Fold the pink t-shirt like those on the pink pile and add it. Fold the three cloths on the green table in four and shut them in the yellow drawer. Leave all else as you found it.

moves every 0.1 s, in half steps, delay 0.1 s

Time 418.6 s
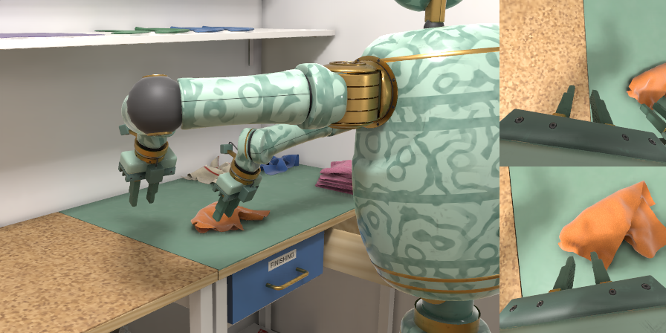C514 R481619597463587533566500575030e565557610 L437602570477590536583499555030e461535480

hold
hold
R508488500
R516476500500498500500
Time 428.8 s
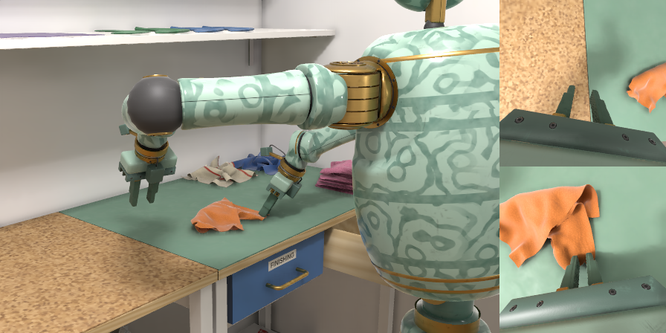C514 R507629628452586516533500594014e598561641 L437601570477590536583499555030e461535480

hold
R502504500500500498497
hold
R502506500500500500495
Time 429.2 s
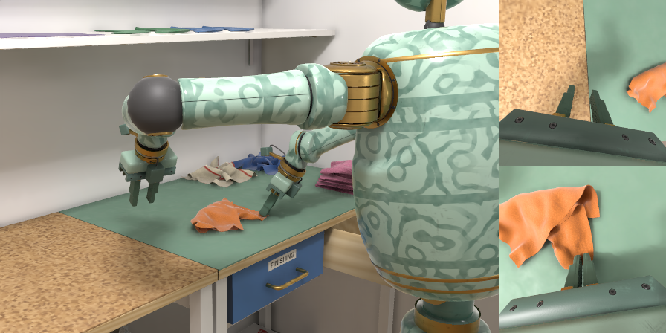C514 R507629628453586516533500594005e598561641 L437601570477590536583499555030e461535480

hold
R502504500
R500504500500500498500
hold
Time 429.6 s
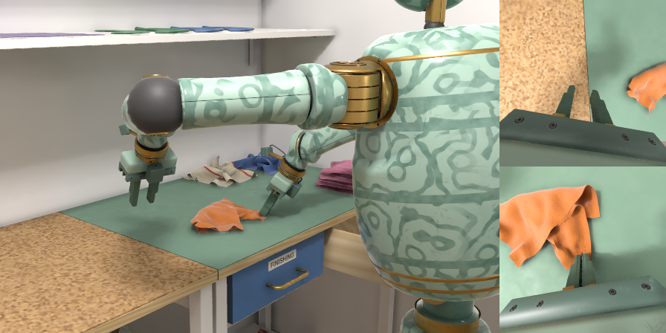C514 R507629628452586517533500594002e598561641 L437601570477590536583499555030e461535480

R502506500
hold
hold
R500490498500502500500
R498480499
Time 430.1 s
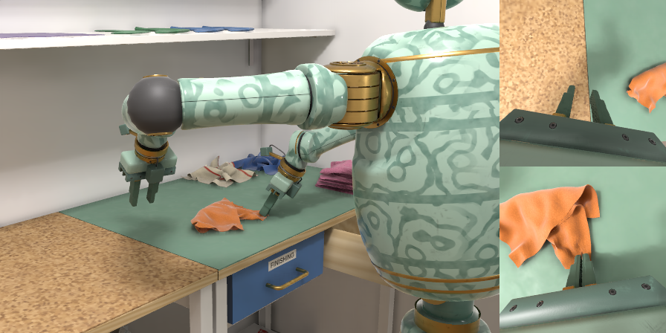C514 R507628628452586517533500594002e598561641 L437601570477590536583499555030e461535480

R493464498500504500500
R492452494500506500500
R490444494500506498500
R490446494500506498500
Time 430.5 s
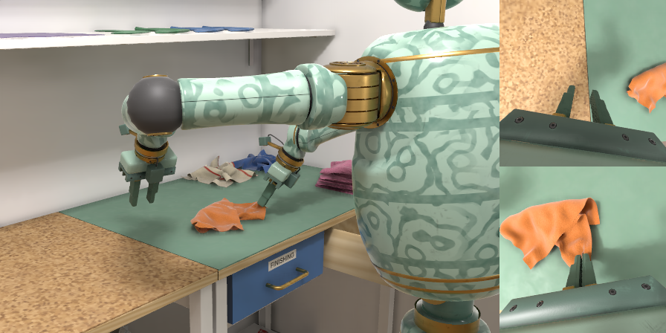C514 R505619627453587518537500593002e596556642 L437601570477590536583499555030e461535480

R490446494500508500500
R490446494500508500500
R490446494500506500500
R490446492500506500500
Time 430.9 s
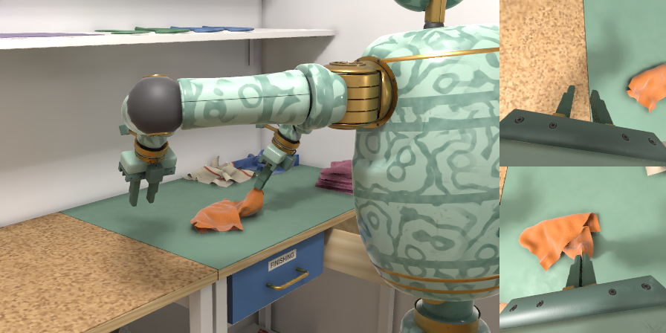C514 R503607626455587521541500591002e593549642 L437601570477590536583499556030e461535480

R490446492500506500500e485462499
R490446494500506502500e487462499
R490448494500506502500
R490446492500506502500
